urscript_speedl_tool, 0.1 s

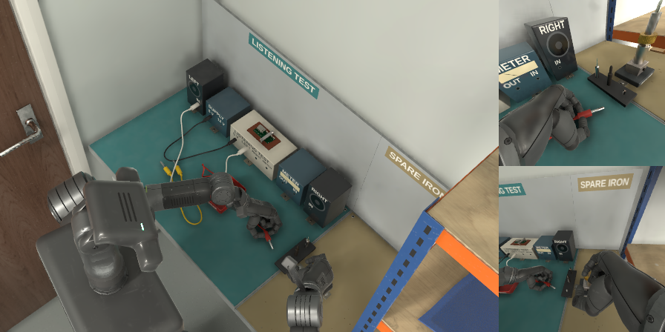R 194 1317 613, -34 77 54, 85 0 53, 10, tips 18 29 107, 18 65 108, 6 43 74, -10 40 66, -22 39 60. L 129 1512 792, 18 89 -43, -93 0 -37, 1, tips 18 -34 106, 19 -56 108, 7 -44 68, -9 -40 60, -20 -40 54. Base. Camera 2311, 4 82 57, 100 -5 0

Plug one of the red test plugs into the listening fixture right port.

speedl(in_tool([0.000, 0.000, 0.000, 0.00, 0.00, 0.00]), a=5) # right
rq_move(227) # right
set_thumb([0.000, 0.000, 0.000]) # right
set_index([0.000, 0.000, 0.000]) # right
set_middle([0.000, 0.000, 0.000]) # right
set_ring([0.000, 0.000, 0.000]) # right
set_little([0.000, 0.000, 0.000]) # right
speedl(in_tool([0.018, 0.000, -0.058, 0.09, 0.00, -0.15]), a=5) # left
rq_move(255) # left
set_thumb([0.000, 0.000, 0.000]) # left
set_index([0.000, 0.000, 0.000]) # left
set_middle([0.000, 0.000, -0.014]) # left
set_ring([0.000, 0.000, 0.000]) # left
set_little([0.000, 0.000, 0.000]) # left
set_base([0.000, 0.000, 0.00])
